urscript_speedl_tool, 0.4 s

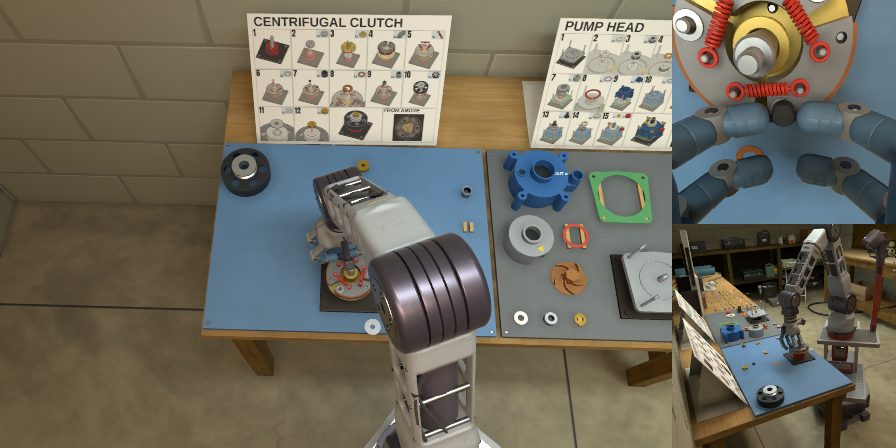R 8 1131 440, 0 100 0, -97 0 -23, 15, tips 18 -15 131, 18 15 131, -18 15 131, -18 -15 131. Base. Camera 1199, 0 92 40, 100 0 0

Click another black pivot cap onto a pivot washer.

speedl(in_tool([-0.009, -0.009, -0.043, 0.00, 0.00, 0.12]), a=5)
rq_move(221)
set_thumb([0.000, -0.003, 0.000])
set_index([0.000, 0.005, 0.000])
set_middle([0.000, 0.005, 0.000])
set_ring([0.000, -0.005, 0.000])
set_base([0.000, 0.000, 0.000])
